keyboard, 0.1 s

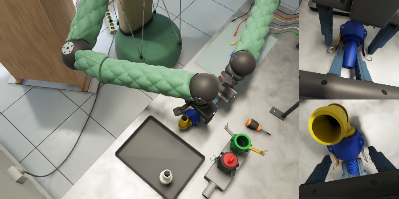R 179 814 373, 11 99 9, -67 0 75, 83. L 200 822 394, -59 61 -52, -67 0 75, 24. Camera 844, 0 89 46, 100 0 0

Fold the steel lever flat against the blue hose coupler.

R> f1 x37 L> a1 r1 x24
